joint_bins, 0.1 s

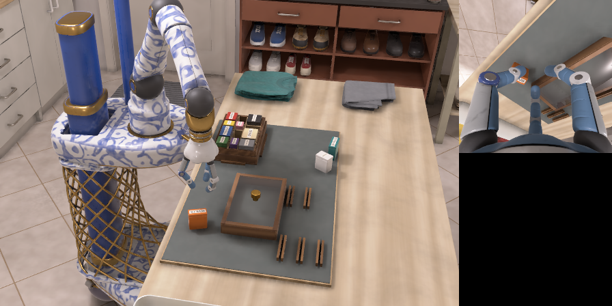R joints 44 25 -14 96 7 60 -81, 335 -382 121, 0 1 -100, 94 35 0, 38, tips 0 -27 147, 23 13 147, -24 14 146. Torso joints 495. Base. Camera 641 -1584 1038, -16 82 -55, 98 19 0

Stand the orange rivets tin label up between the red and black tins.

134 136 128 116 130 133 124 68 128 128 128 128 128 128 128 128 128 128 128 128 128
